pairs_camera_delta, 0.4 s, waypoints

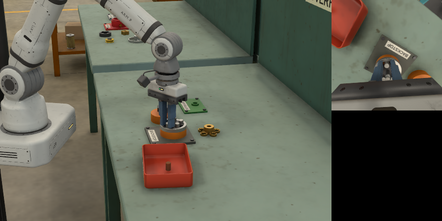R 5 33 1590, 0 93 37, -73 -25 64, 19. Camera 680, 0 -93 -37

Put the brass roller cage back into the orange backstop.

position x=-1 y=-9 z=-3 rotation rx=+0.3 ry=-0.2 rz=+0.0 grip=+3
